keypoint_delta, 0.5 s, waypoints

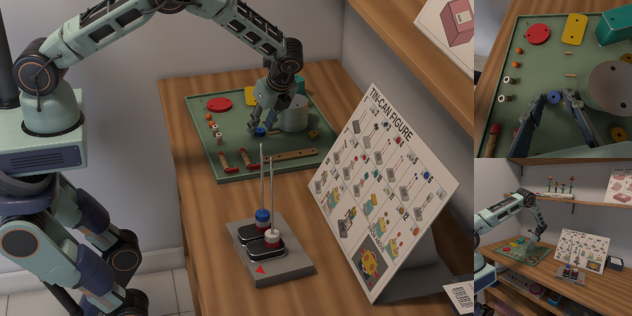R 29 971 1668, -25 89 38, 83 0 56, 44. Base. Camera 1012, -2 54 84, 100 4 0

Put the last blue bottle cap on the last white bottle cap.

R500506500534499522467499478 B500500500
